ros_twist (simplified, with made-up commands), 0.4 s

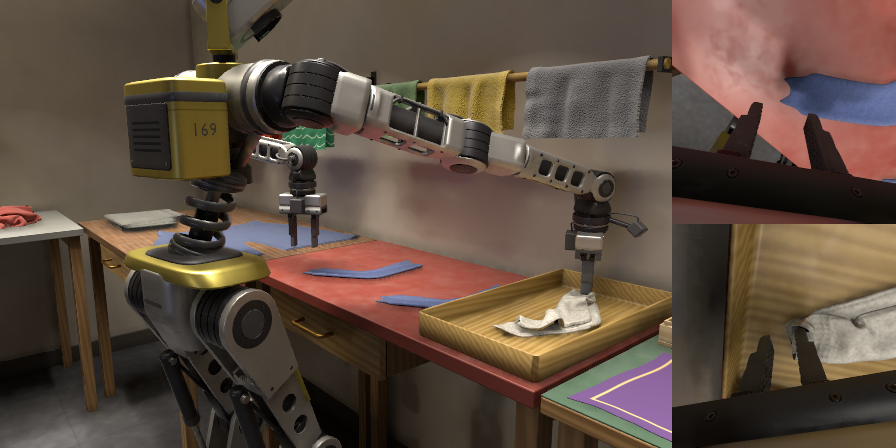R 547 -502 795, 7 2 -100, -96 -27 -7, 24. L 333 108 842, 0 0 -100, 38 -92 0, 45. Base. Camera -580 -852 1130, 72 67 -18, 68 -73 -2

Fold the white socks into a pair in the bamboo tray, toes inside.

right_twist: {linear: {x: -0.023, y: -0.002, z: 0.004}, angular: {x: -0.01, y: 0.02, z: -0.09}}
right_gripper: {position: 0.030}
left_twist: {linear: {x: 0.000, y: 0.000, z: 0.000}, angular: {x: 0.00, y: 0.00, z: 0.00}}
left_gripper: {position: 0.045}
cmd_vel: {linear: {x: 0.000, y: 0.000}, angular: {z: 0.000}}
